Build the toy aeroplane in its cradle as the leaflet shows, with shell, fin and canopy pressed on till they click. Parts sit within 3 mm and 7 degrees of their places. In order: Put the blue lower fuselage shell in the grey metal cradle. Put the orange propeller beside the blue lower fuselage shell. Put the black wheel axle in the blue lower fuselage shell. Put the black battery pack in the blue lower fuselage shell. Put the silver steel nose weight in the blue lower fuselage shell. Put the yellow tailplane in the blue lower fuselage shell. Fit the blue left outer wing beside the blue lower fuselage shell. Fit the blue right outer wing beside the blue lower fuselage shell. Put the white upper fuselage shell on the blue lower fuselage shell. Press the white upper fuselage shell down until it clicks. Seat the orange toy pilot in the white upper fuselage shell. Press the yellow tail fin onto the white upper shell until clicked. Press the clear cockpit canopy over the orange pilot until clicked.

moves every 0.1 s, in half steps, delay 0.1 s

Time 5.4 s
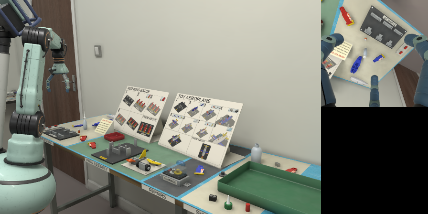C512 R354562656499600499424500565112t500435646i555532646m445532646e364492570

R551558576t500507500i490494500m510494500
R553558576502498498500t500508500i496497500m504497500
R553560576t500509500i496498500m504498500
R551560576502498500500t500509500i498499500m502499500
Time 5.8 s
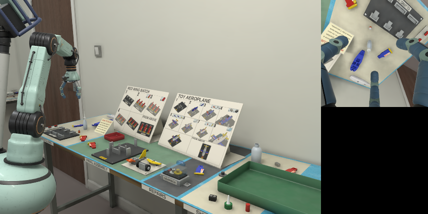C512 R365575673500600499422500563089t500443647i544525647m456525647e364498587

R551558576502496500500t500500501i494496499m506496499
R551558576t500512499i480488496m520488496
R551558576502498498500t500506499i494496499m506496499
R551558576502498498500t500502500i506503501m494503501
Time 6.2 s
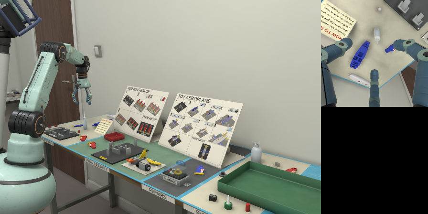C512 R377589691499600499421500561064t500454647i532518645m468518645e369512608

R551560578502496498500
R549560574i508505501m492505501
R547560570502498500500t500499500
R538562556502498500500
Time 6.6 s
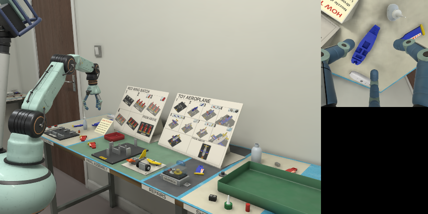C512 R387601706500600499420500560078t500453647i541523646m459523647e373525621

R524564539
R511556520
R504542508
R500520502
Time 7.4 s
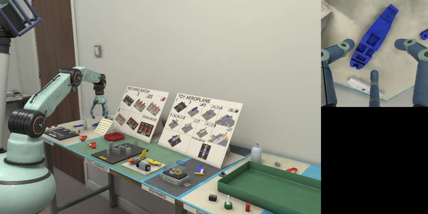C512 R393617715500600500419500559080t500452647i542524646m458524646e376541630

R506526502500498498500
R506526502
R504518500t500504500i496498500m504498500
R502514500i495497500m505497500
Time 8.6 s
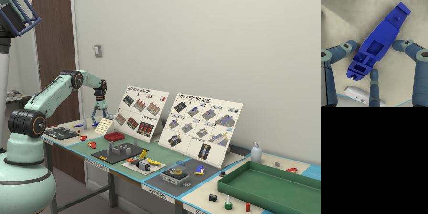C512 R394626715501600500419500558070t500458647i537522647m462521646e376544632

Rt500505500i496497500m504498500
Rt500506500i496497500m504498500
Rt500506500i495497500m504498500
Rt500501500i495497500m504498500
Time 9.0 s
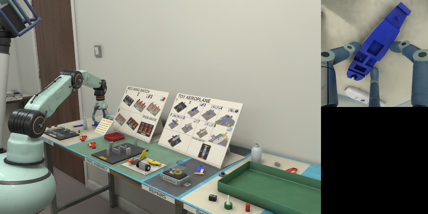C512 R394626715501600500419500558060t500463647i533519647m467520647e376544632

Rt500503499i497498499m503498499
Rt500507498i494495498m506495498
hold
R500492500t500508498i494495498
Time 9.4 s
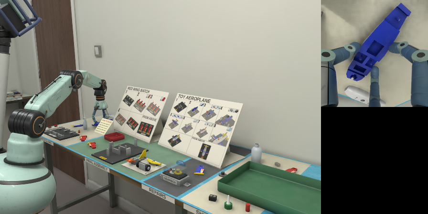C512 R394626715501600500419500558055t500464647i530519647m470518646e376544632

R500482500
R500474500i495494498
R500472500
R500474500
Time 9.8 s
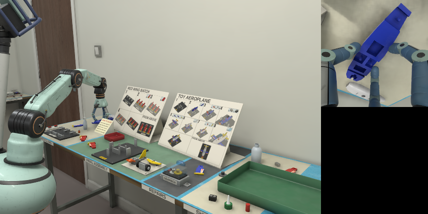C512 R394622715501600500419500558055t500464647i530518646m470518646e376543631

R500478500
R500486500
hold
Ri496493499m503495499
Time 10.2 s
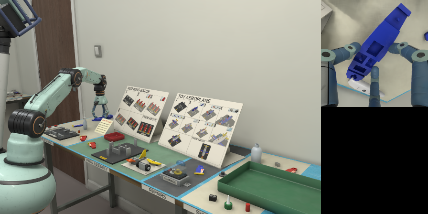C512 R394618715501600500419500558055t500464647i530518646m470518646e376541631

hold
R500498500
R500480500
R500460500
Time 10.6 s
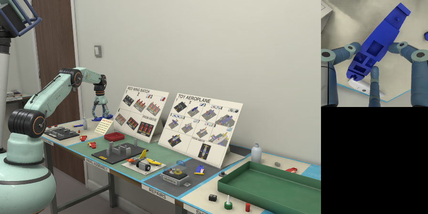C512 R394618715501600500419500558055t500464647i530518647m470518646e376541631

R500438498
R498420498
R490410490500502500500
R479412477500510500500
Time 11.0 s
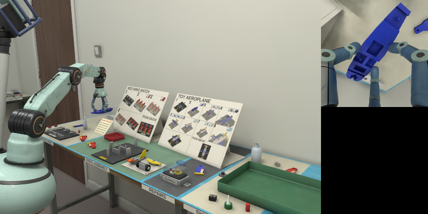C512 R394603715501600500419500558055t500464647i530518647m470518646e375539629

R468436465500532500500
R460464454498552502500
R450480444498562502500i497494498m502495499
R445486438500562500500
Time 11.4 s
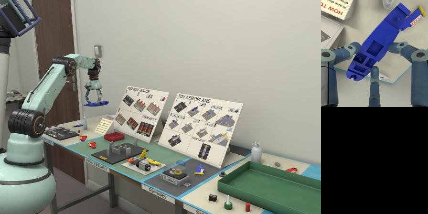C512 R386591706500600500439500579055t500464647i530518647m470518646e372526622

R449490440500556500500
R454492448498550502500
R466494462498538502500
R475496475500526500500
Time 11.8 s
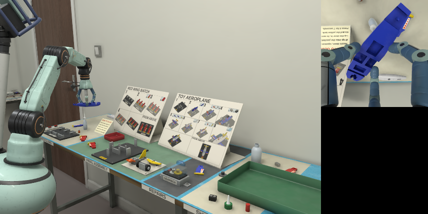C512 R375589694500600500475500597055t500464647i530518646m470518646e368512609

R489498485500514500500
hold
R500500500498500502500
hold
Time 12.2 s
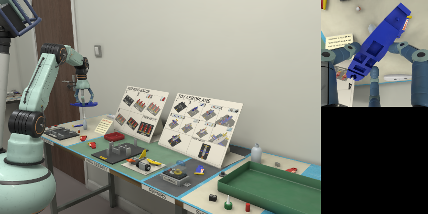C512 R373589691501600500484500599055t500464647i530518646m470518646e367509605

hold
hold
B499498500
B498494500
B496490500
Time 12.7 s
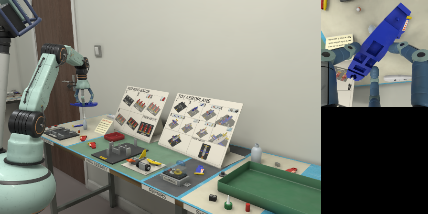C512 R373589691500600499483501599055t500464647i530518646m470518646e367509606

B495486500
R500500500 B493483499
B492479499
B491476499
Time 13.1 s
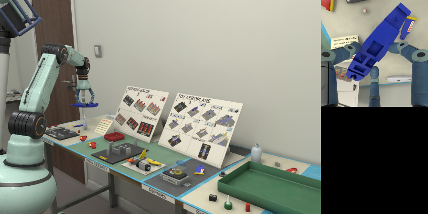C512 R376589686500600499484501599055t500464647i530518646m470518646e370509600

B490473500
B488470499
B488468499
B487466499
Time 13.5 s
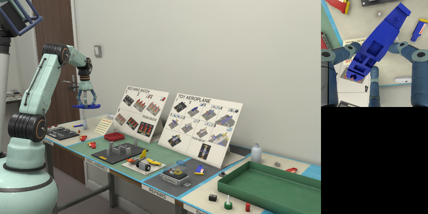C512 R382589675500600499484501599055t500464647i530518646m470518646e376509589

B486465499
B485463499
B485462499
B486462499
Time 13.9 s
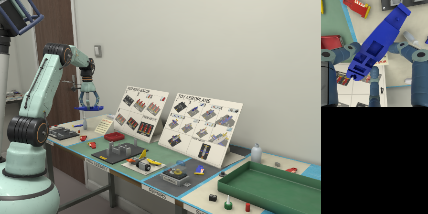C512 R390589660500600499484501599055t500464647i530518646m470518646e383509575

B486462499
B486463499
B485463499
B486465499
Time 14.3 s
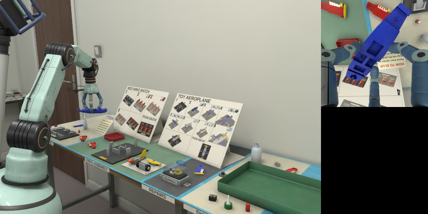C512 R399589644500600499484501599055t500464647i530518646m470518646e392509559

B487466499
B488468499
B489470499
B490474500
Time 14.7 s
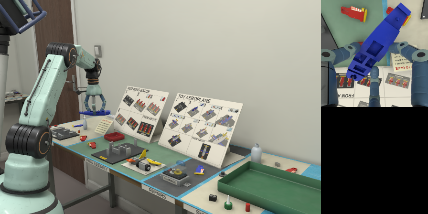C512 R406589630500600500485500599055t500464647i530518646m470518646e399509544

B491477500
B492481499
B494483499
B495487500
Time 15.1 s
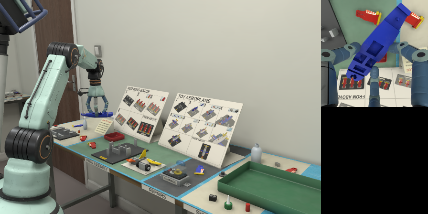C512 R411589620500600500485500599055t500464647i530518646m470518646e404509534

B497491500
B498495500
hold
hold
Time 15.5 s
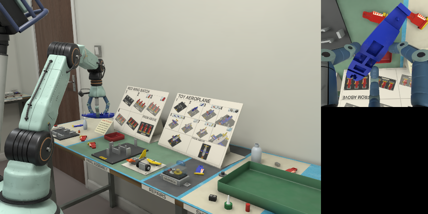C512 R414589615500600500485500599055t500464647i530518646m470518646e406509530

hold
R506504494500512500500
R515506487500526500500
R521510479500540500500
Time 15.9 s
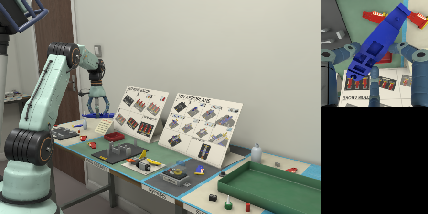C512 R414589615500600500488500599055t500464647i530518646m470518646e406509530

R527512475500550500500
R531514471500558500500
R533516471500562500500
R535516469498566500500
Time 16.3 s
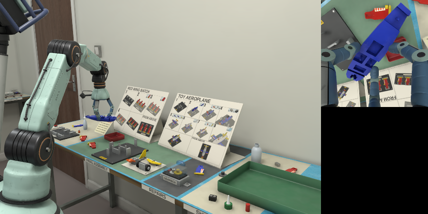C512 R420592610500600500524500597055t500464647i530518646m470518646e408507526

R533516469498564500500
R533516469498564500500
R533516469500564500500
R533516467500566500500
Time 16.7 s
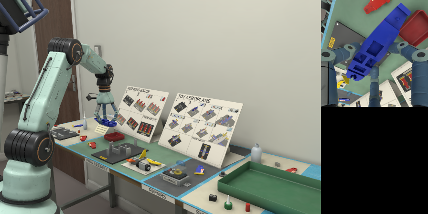C512 R427595603499600499567501574055t500464647i530518646m470518646e411505523

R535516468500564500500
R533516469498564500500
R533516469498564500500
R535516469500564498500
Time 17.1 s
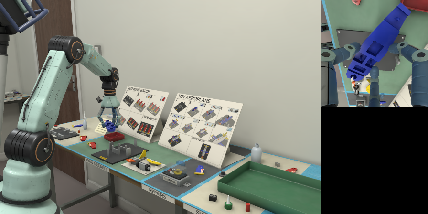C512 R435599596499600499594502533055t500464647i530518646m470518646e413504519

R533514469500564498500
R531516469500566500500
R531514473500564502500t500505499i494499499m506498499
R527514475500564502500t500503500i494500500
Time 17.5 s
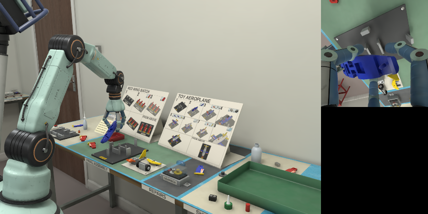C512 R442603590499600500599501484045t500471645i528513645m471514645e415502516

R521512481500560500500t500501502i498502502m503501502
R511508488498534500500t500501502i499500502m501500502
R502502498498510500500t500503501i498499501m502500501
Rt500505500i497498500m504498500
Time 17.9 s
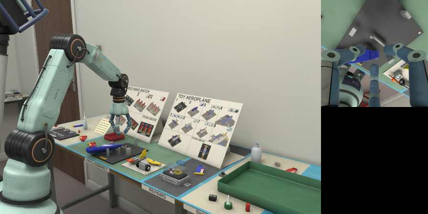C512 R447605586497600500585502447040t500473647i524514646m475514646e416502515

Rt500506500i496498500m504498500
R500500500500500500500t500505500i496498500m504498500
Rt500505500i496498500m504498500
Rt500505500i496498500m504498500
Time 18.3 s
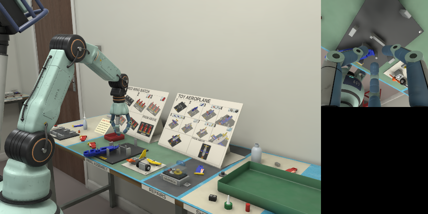C512 R447605586498600500584502446029t500479647i520512646m479512646e416502515

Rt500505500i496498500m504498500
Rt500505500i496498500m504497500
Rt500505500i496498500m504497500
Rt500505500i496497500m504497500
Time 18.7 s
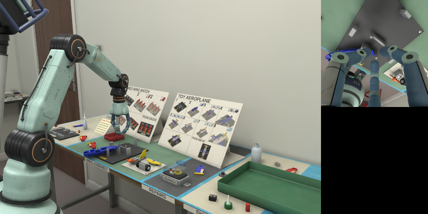C512 R447605586498600500584502446017t500486647i515509646m484509646e416502515

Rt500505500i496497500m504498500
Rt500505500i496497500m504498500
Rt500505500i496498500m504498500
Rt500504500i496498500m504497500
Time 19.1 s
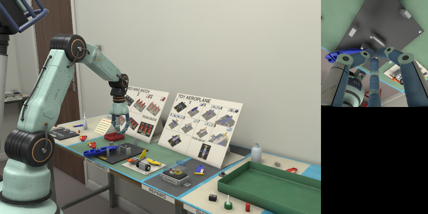C512 R447605586498600500584502446007t500492647i511506647m488507647e416502515

R490502496502498498500t500484500i509505500m491505500
R471504487504492494500t500472500i520512500m480511500
R447508476506486490500t500463499i530517500m471517500
R427510467509480486500t500472499i525514500m475514500
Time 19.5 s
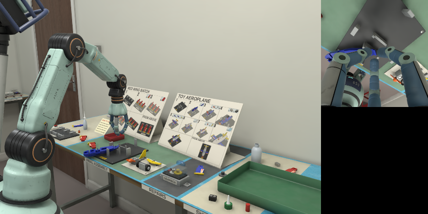C512 R444606585499600501585501448023t500480647i516510647m483510647e414501513

R419514464511476486500
R421520465511476486500
R439528473508482490500
R467532487
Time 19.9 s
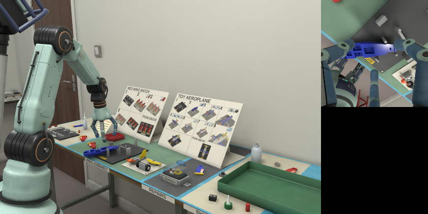C512 R428609577509599510593495463078t500452646i541523647m459523647e407495503

R490528496
hold
hold
hold
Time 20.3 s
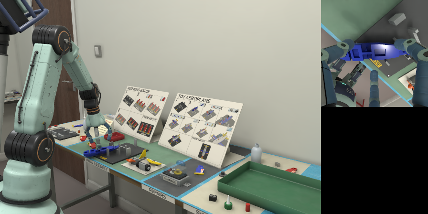C512 R423614576510599512594494466080t500452646i541524647m458524647e407495503

Rt500502500i498499500m503499500
Rt500506500i493496499m507496499
Rt500502500i498499500m502499500
Rt500505499i494496499m506497499
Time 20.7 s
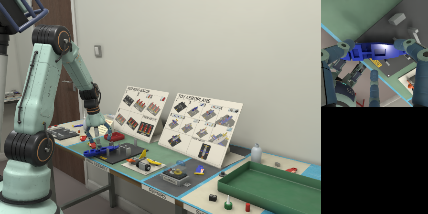C512 R423614575510599512594494466075t500454646i539522647m461522647e407495503

R500506500t500501500i501501500m499501500
R502518498
R502526498t500499501
R500528500500498500500
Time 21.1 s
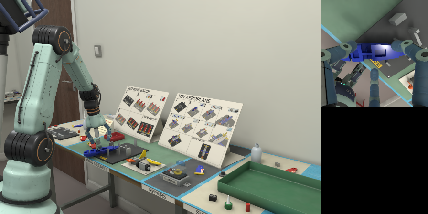C512 R424616575510599512594494466070t500457646i537521646m463521646e407495504

R500528500
R500526500
R500518500
R500508500
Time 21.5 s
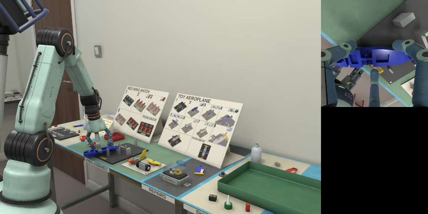C512 R424622575510599511594494467072t500456647i538522646m462522646e408497508

hold
hold
Rt500505499i496498500m504498500
hold
Rt500505500i496498500m504498500
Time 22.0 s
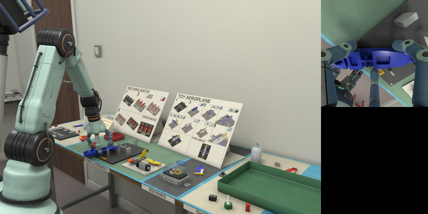C512 R424623575510599512594494467068t500459646i537521646m463521646e408497508

Rt500504500i496498500m504498500
Rt500504500i496497500m504498500
Rt500505500i496497500m504498500
Rt500499500i496498500m499500500
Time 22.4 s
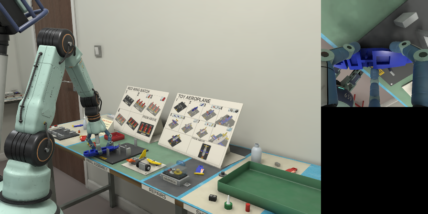C512 R424623575510599512594494467059t500463646i533519646m467519646e408497508

Rt500499500i499500500m499500500
Rt500503499i497498499m505497499
Rt500507499i493496498m509495498
R500496500
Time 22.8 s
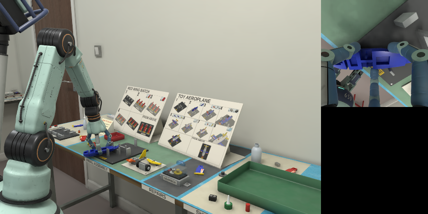C512 R424623575510599512594494467056t500465646i530517646m467519646e408497508

R500486500
R500478500i494499499m508495498
R500474500
R500474500i494500499
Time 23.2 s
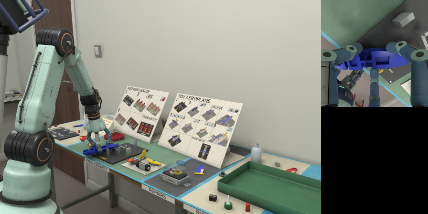C512 R424620575510599512594494467053t500467646i529515646m467519646e408496507

R500476500m508496498
R500480500
hold
hold
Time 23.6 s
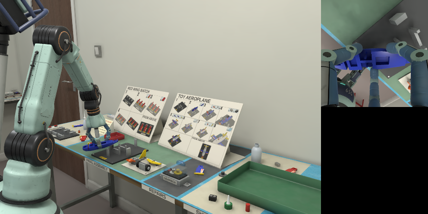C512 R424615575510599512594494467053t500467646i529516646m467519646e407495503

hold
R516494507498490502500
R531488513494478504500
R547484520492466506500i494501499
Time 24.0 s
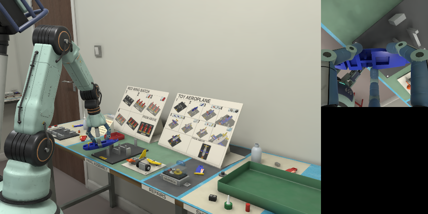C512 R425614576509599511595495470053t500467646i529516646m467519646e407495503

R559480527490456506500
R567478531488450505500
R569480533486448503500
R559488527488456501500
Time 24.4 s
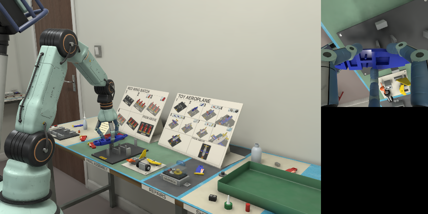C512 R437610581502600505600498501053t500467646i528516646m467519646e412498509

R545498520492468502500
R527512513496482500500
R512524505
R502518500
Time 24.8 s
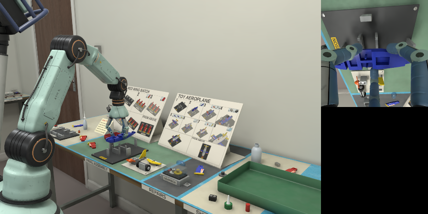C512 R447610586500600499597500526053t500467646i528517646m467519646e417504518

hold
R500500500
hold
R500502502
R496510502t500502499m509497498
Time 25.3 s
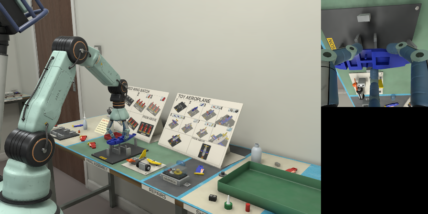C512 R447612586501600499597500525053t500467646i528517646m467519646e417504518

R494518500500498502500
R496516500
R500510500
R500506500
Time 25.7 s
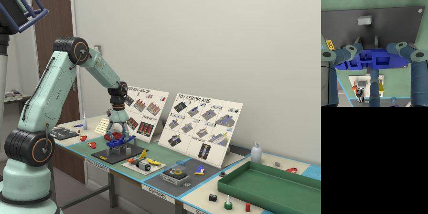C512 R446615586500600499596501526053t500467646i528517646m467519646e418505519

R500504500
R500508500
R500512500
R500512500
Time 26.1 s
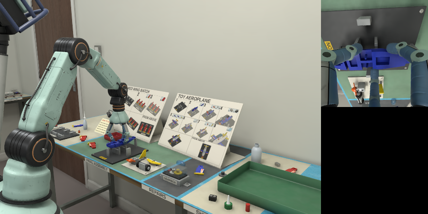C512 R446616586500600499596501526053t500467646i528517646m467519646e418505520

R502510502
R502506502
hold
hold
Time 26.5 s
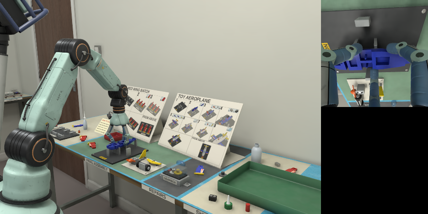C512 R447618586500600499597500526053t500467646i528517646m467519646e418506521

Rt500501500i497500500m505499500
Rt500501500i500500501m501500500
Rt500498500i502501500m498501500
Rt500496500i503502500m496502500
Rt500490500i508506499m493504500
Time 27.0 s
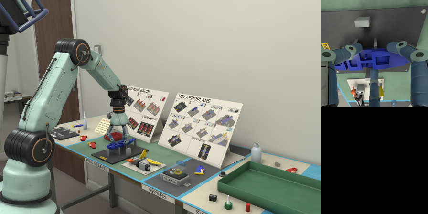C512 R447618586500600499597500526056t500466646i530517647m466519646e418506521

Rt500489501i509506500m492505501
Rt500494501i506504500m493505501
Rt500498500i502501500m500501500
R500500500m503499500
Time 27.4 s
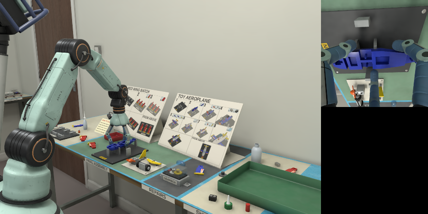C512 R447619586500600499596501526075t500456647i538522646m459524647e418506521

Rm503498500
hold
hold
R500480500
R502462496500498500500t500506500i495497500m505497500
